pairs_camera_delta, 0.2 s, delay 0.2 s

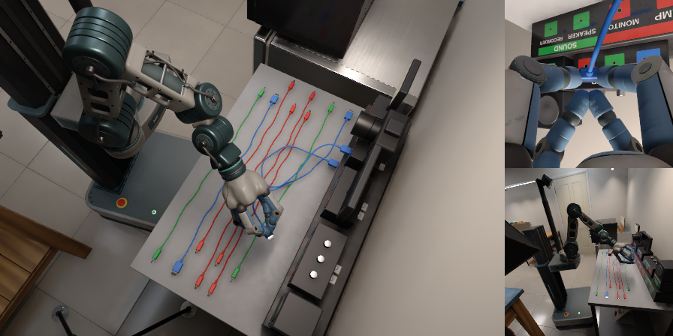R 34 146 876, 46 83 32, 83 -27 -48, 11, tips 0 -22 156, 23 0 156, 0 9 150, -9 0 150. Base. Camera 1035, 2 -38 -93

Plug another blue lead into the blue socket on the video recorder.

position x=+16 y=-26 z=+12 rotation rx=+0.5 ry=-6.8 rz=-15.5 grip=-11 thumb thumb_x=+0 thumb_y=+25 thumb_z=-15 index index_x=-40 index_y=+0 index_z=-29 middle middle_x=+0 middle_y=-23 middle_z=-18 ring ring_x=+24 ring_y=+0 ring_z=-19 | base forward=+0 left=+0 turn_left=+0.0
